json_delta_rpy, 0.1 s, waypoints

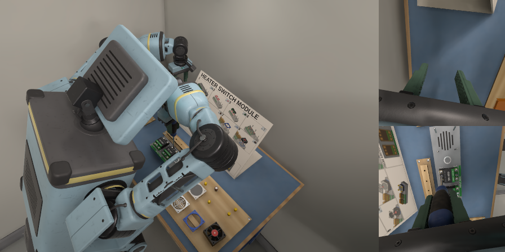R 386 9 200, 1 0 -100, -97 -24 -1, 29. L 600 317 126, 1 0 -100, -100 0 -1, 51. Base. Camera 79 -553 973, 36 53 -76, 85 -53 4

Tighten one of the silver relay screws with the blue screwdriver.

{"right": {"position": {"x": 0.0, "y": -0.1, "z": 4.0}, "rotation": {"roll": 0.2, "pitch": -0.1, "yaw": 0.5}, "grip": 0.00}, "left": {"position": {"x": 0.0, "y": -0.2, "z": -0.2}, "rotation": {"roll": -0.3, "pitch": -0.2, "yaw": 0.0}}, "base": {"forward": 0.5, "left": 0.6, "turn_left": 0.0}}
